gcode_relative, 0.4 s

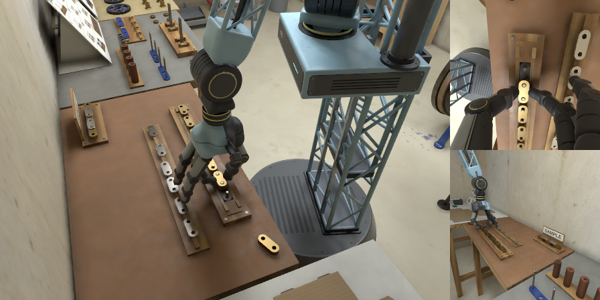R 387 360 49, 0 0 -100, 95 31 0, 17, tips 0 -24 176, 30 95 177, 0 17 177, -30 95 177. Camera 404 949 672, -4 -74 -67, -100 6 -1

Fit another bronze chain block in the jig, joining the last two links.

G91 G1 X0.0 Y0.3 Z-4.2 A0.0 B0.0 C0.0 S2.4
M100 (thumb) 0.0 1.0 0.0
M100 (middle) 0.0 1.0 0.7
